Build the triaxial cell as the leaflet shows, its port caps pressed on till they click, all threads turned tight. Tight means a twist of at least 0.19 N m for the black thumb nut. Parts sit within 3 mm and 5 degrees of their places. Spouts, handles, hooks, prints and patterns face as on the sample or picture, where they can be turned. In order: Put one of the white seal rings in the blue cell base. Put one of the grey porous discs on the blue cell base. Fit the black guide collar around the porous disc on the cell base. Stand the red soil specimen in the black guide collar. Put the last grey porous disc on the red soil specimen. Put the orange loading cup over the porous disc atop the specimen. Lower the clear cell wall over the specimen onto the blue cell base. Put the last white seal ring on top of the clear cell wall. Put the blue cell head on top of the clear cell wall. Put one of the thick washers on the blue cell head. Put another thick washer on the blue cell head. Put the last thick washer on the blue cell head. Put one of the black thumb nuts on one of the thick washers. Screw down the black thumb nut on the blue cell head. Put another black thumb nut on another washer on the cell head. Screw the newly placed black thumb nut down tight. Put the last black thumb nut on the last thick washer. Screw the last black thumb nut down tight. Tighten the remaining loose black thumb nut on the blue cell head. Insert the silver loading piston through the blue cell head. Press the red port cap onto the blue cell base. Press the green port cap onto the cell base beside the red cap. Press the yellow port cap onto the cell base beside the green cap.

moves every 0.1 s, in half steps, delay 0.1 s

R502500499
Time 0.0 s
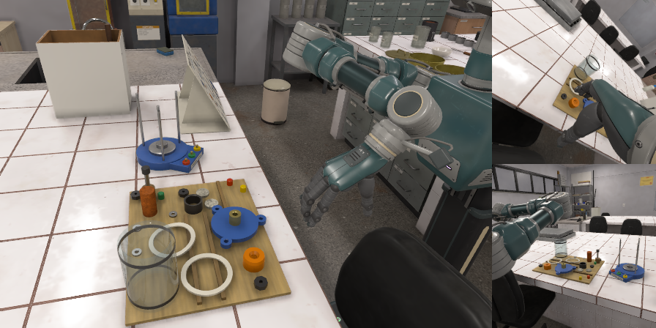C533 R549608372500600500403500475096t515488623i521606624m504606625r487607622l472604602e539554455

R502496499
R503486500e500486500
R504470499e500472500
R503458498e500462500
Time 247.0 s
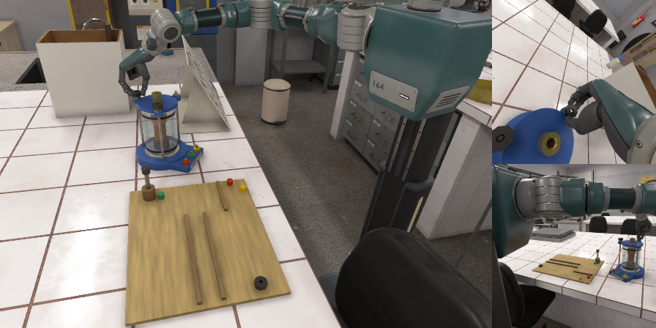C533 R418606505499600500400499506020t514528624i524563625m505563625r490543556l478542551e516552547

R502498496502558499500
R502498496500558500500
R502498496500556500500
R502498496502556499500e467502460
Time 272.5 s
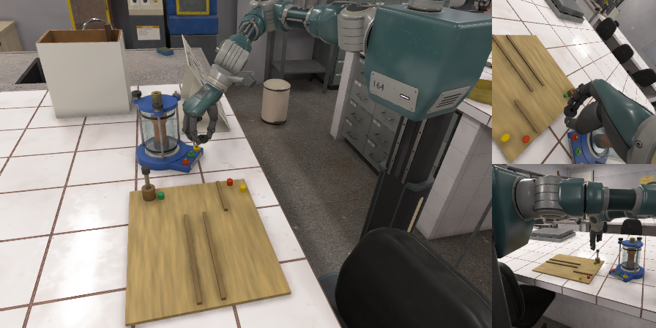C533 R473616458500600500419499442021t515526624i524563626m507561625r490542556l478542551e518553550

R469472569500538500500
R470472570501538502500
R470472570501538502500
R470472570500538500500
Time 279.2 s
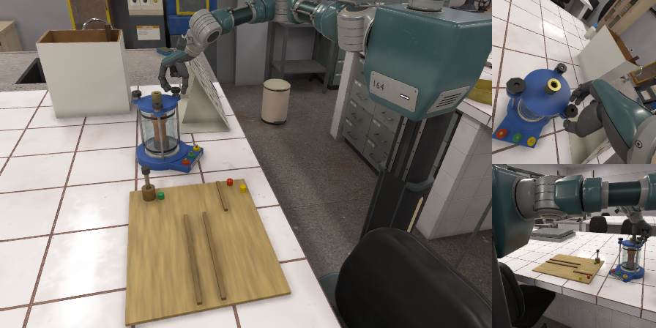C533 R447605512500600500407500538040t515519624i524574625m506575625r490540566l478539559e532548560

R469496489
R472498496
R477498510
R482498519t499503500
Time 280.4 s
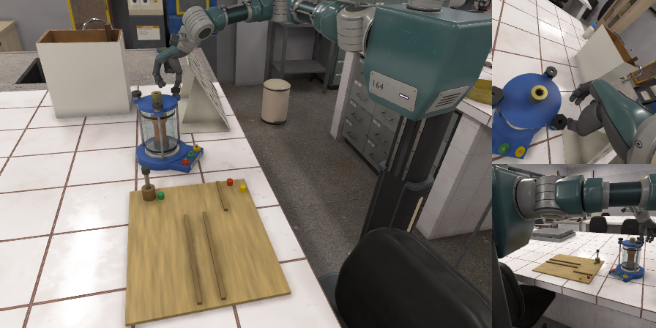C533 R442605519500600500407500538037t510523624i524574625m506575625r490540566l478539559e533547560

R514500475t503498501
R505500474t505501500
R495500474t504503500
R486498478t503503500
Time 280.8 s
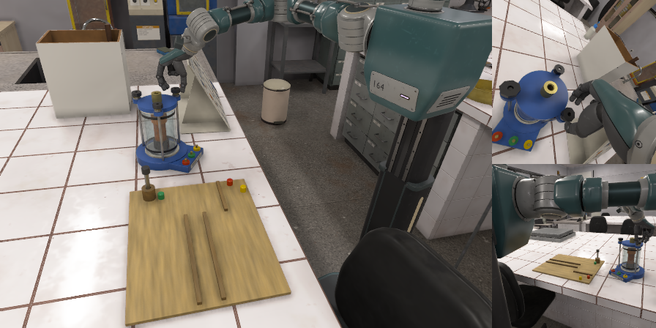C533 R445605513500600500407500537043t512517625i524574625m506575625r490540566l478539559e532548559

R479498486t503503500
R475498496t502504500
R477498510
R483498520t500505499
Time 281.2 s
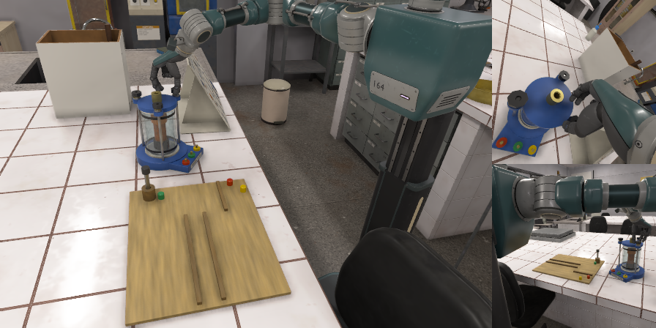C533 R441605510501600500407501537043t516517625i524574625m506575625r490540566l478539559e527549556

R492498526
R502498529t496504499
R515500529t493501500
R526500525t492497500
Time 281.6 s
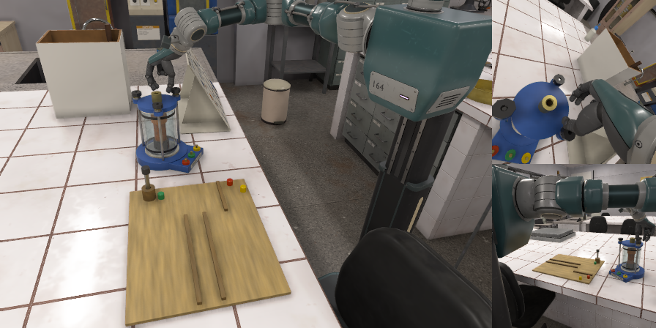C533 R437605514500600500407500537035t521524623i524574625m506575625r490540566l478539559e527549557

R532502513t492492501
R536502501t494489501
R533502487t498488501
R526502478t500491501
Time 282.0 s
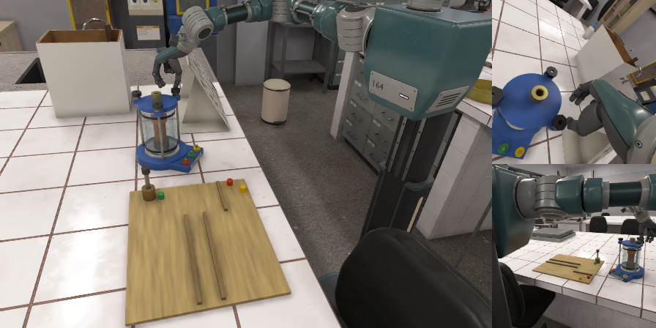C533 R442605519500600500407500538035t511524623i524574625m506575625r490540566l478539559e532547560

R515500474t502494501
R504500472t503497501
R495500474t503502500
R487498480t503504500
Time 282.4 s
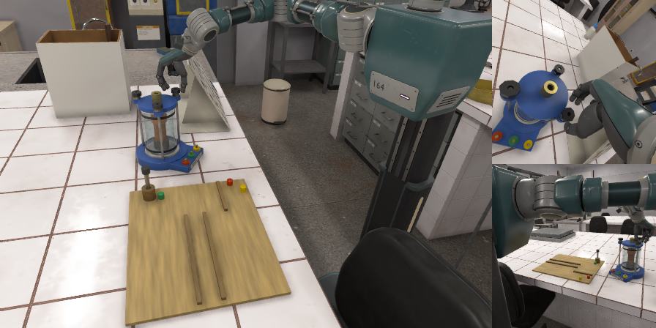C533 R445605513500600500407500537045t512515624i524574625m506575625r490540566l478539559e531548559

R480498487t502504500
R476498498t501504500
R476498508t501505500
R482498519
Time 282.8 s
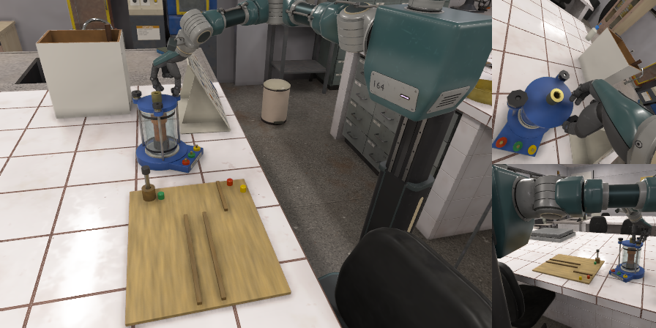C533 R441605510501600500407501537044t516516625i524574625m506575625r490540566l478539559e527549556

R492498526t498505499
R503498530t495504499
R514500532
R525502526t491497500
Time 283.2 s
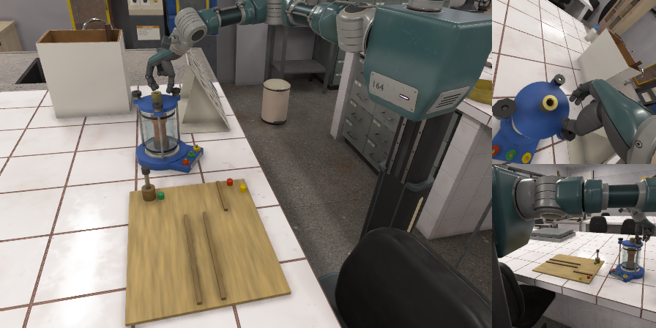C533 R437605514500600500407500537036t521524624i524574625m506575625r490540566l478539559e527549557

R532502513t491493501
R536502501t494489501
R532500486t498489501
R526500478t501492501
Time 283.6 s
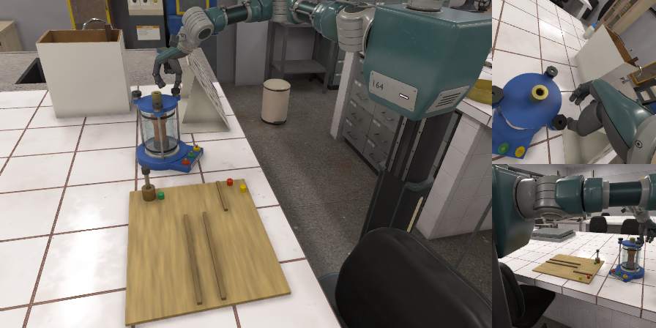C533 R442605519500600500407500538036t511524623i524574625m506575625r490540566l478539559e532547560

R523500470t502494501
R521500469t504497501
R516498478t503502500
Rt503504500
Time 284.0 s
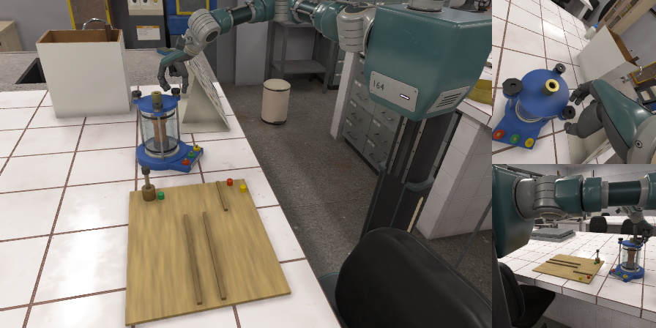C533 R447605513500600500407500537044t512515624i524574625m506575625r490540566l478539559e532547560

hold
hold
hold
hold
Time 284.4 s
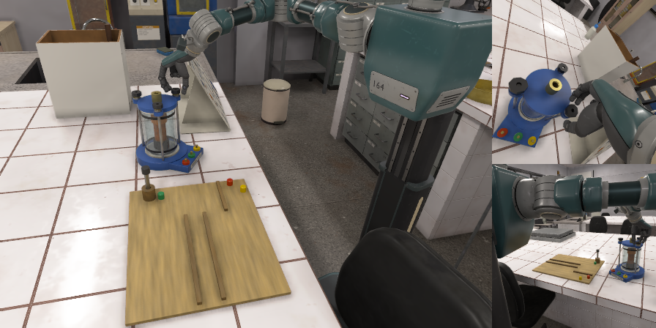C533 R448605512500600500407500537041t515519625i524574625m506575625r490540566l478539559e532547559

R486500495
R468500491
R465500494
R472500499
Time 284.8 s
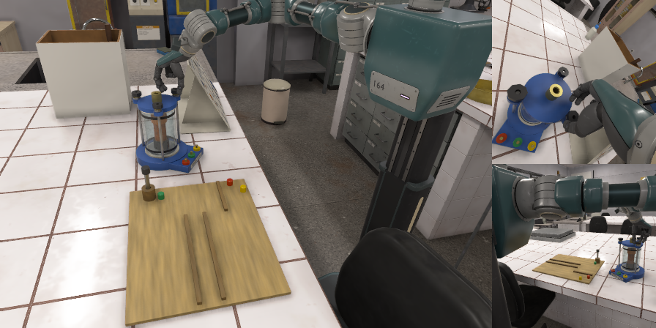C533 R443606510501600500407501537043t515517625i524574625m506575625r490540566l478539559e529548558

R477498510t499504499
R482498519
R491498527t497505499
R501500532t494504499
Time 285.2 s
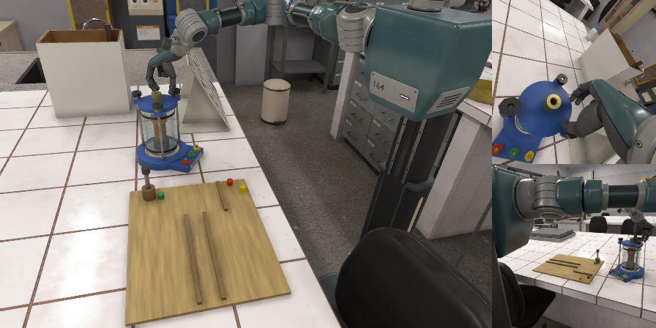C533 R437605512501600500407501537041t520518624i524574625m506575625r490540566l478539559e526550556

R516500531t492502500
R526500525t491497501
R534502512t492493501
R536502501t496490501
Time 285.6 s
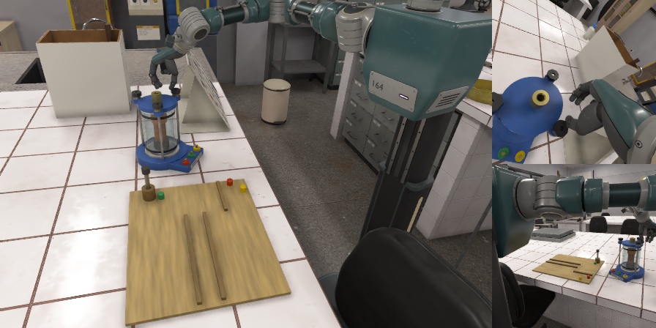C533 R440605518500600500407500538033t513527623i524574625m506575625r490540566l478539559e530548558

R530500487t499491501
R524498479t501493501
R522500473t503496501
R521500469500496500500t504501500
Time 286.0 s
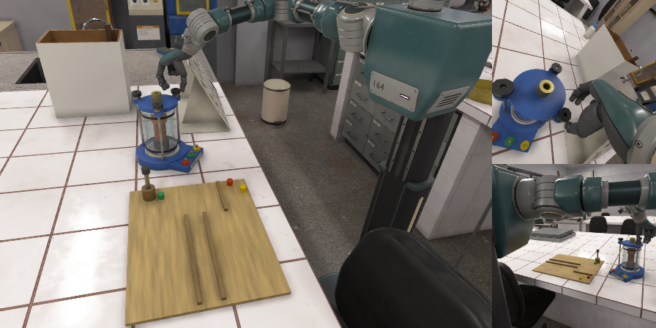C533 R445606515500600500407500537043t511517624i524574625m506575625r490540566l478539559e533547560

R516498478500482500500
R507498492500462500500t502503500
R504498499500440500500e534492519
R506498501497424500500
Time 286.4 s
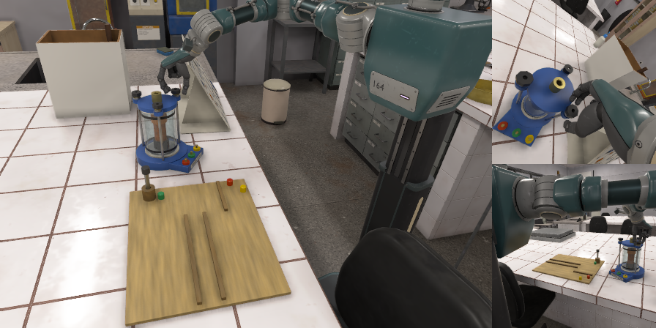C533 R447606512501600501402501518041t514518624i524574625m506575625r490540566l478539559e535546561

R503498500497420500500
R503498500500424500500
R502498499498426501500
R502498499498426501500
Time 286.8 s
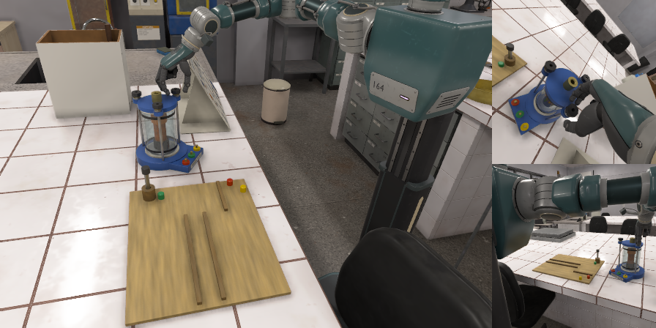C533 R448606512501600500408501461040t515519625i524574625m506575625r490540566l478539560e540544563

R502498499498426501500
R503498498500422500500
R503498498500416500500
R503498498500412500500
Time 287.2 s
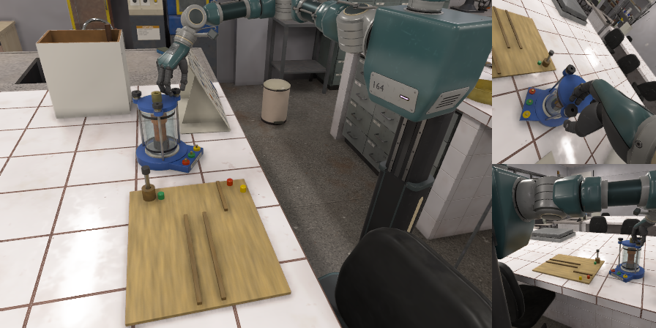C533 R447606512501600500444501417040t515519625i524574625m506575625r490540566l478539560e536546562

R502496496498412501500
R503498498500412500500e429520453
R504498499500412500500
R503498498500412500500e425514437
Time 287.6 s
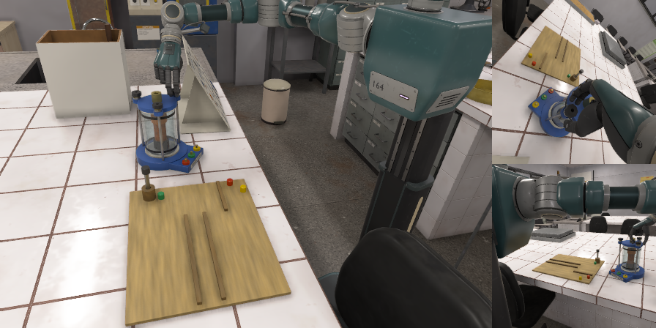C533 R447606512500600500506500400040t515519625i524574625m506575625r490540566l478539560e524551554

R504500499502412499500
R503496500503412500500
R503498500502416499500
R504498499502432499500
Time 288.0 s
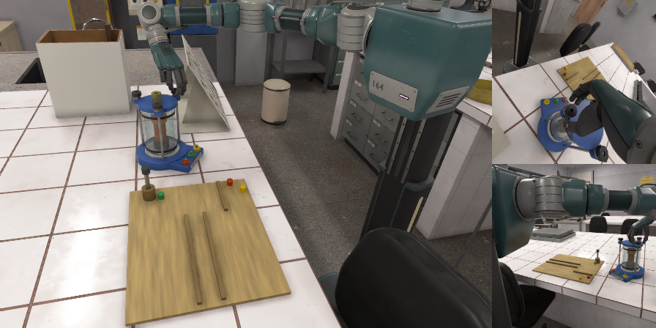C533 R447606512500600499566500425040t515519625i524574625m506575625r490540566l478539560e510553541

R504500499503452500500
R504500502503476500500
hold
hold
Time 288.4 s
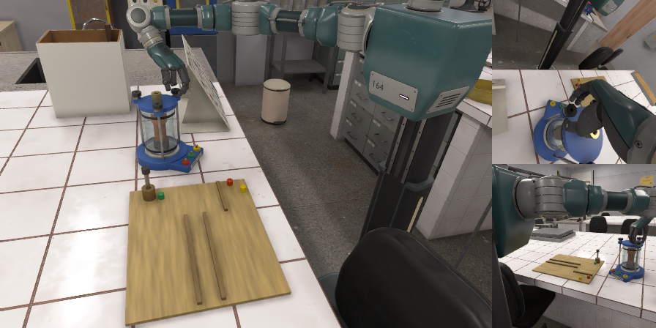C533 R447606512501600500585499447040t515519625i524574625m506575625r490540566l478539560e504554533

Rt500504500i500498501m500497501
Rt500505500i500496501m500496501
Rt500505500i500495500m500495500
Rt500505500i500493500m500494500
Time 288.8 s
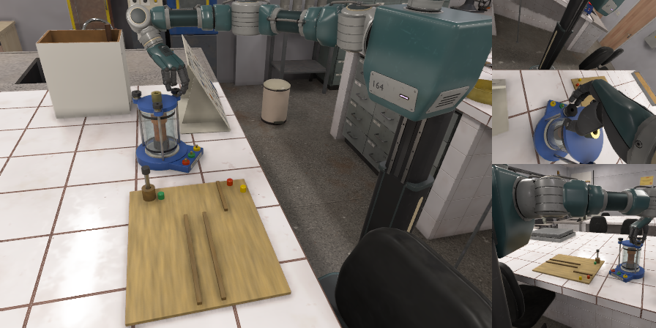C533 R447606512501600500585500447034t515523625i524572626m506572626r490540566l478539560e504554533

Rt500505500i500493500m500494500
Rt500505500i500494500m500495500
Rt500505500i500498500m500494500
R504498499t501507498i499495498m500496498
Rt502519494i498489497m500492496r500500498l501500498
Rt503529489i497484495m499487494r500500497
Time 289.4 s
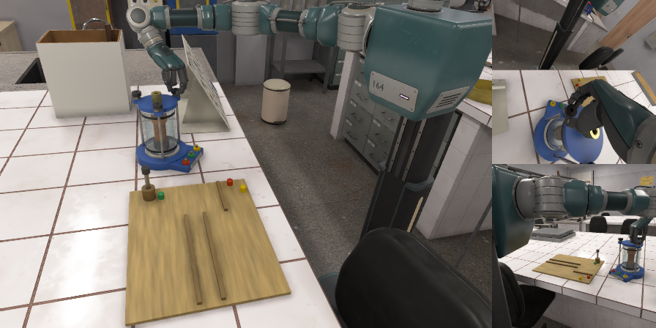C533 R447606512500600500585500447023t515527625i524565626m506565626r490540566l478539559e504554533

Rt503531488i497483495m499485494l501500497
Ri497482494m499485494r500500497
Rt504530488r500500497l500500498
Rt503522493i498486496m500490496l500500498
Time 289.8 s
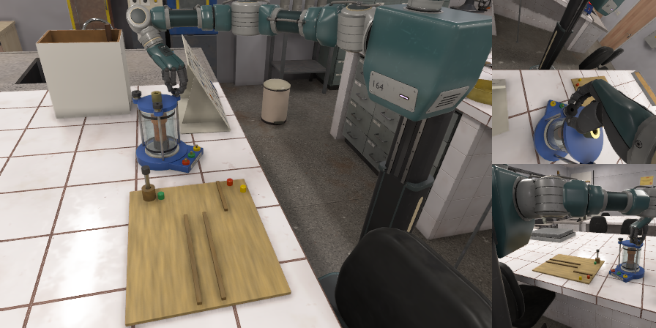C533 R447606512501600500585500447020t514529624i524565626m506564625r491540562l479539556e504554533

Rt503521493r500500497l500500498
Rl500501498
Rr500501497l500501498
R506498501
Rl500501498
Rr499501498
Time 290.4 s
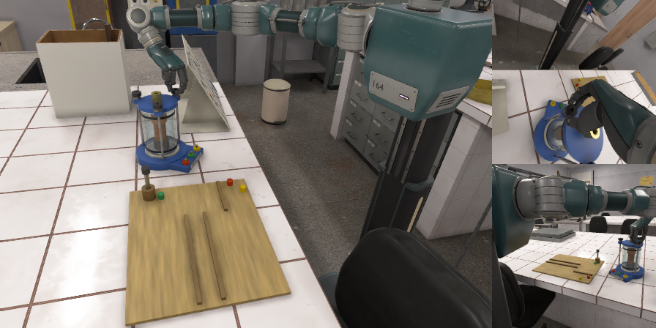C533 R447606512500600500585500447021t514529624i524565626m506564625r491541558l479540553e504554533

Rt504525491i498485495m500489495
Rt504523492i498486496m500489496r499501499l500501499
Rt504527490i498484495m500488495r500502499
R506498501500506500500t504531488i498482494m500486494
R506498501500518500500e508494507
R506498501501534502500
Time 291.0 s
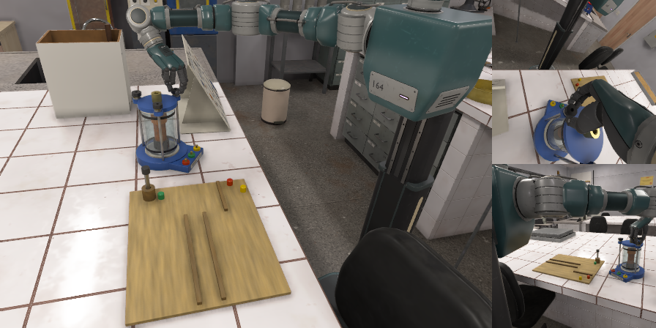C533 R447606512501600500584499446020t514529624i524565626m506564625r490543556l478542551e504554533

R506498501501550502500t506531488
R506498501500558500500
R506498501498558501500
R507498500498558501500
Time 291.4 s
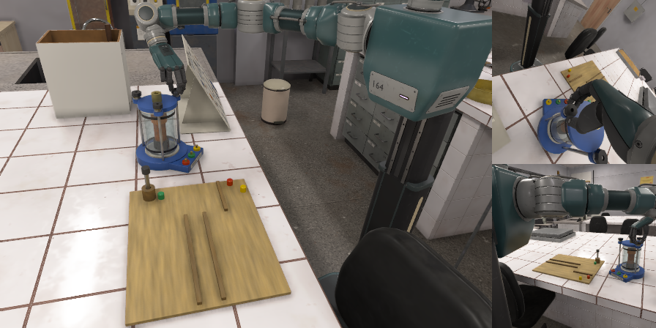C533 R447606512501600500562500422020t513529624i525564626m507564625r490543556l478542551e509553540

R507498500500560500500
R507498500500560500500t508531488
R507498500501558502500
R506498498501558502500
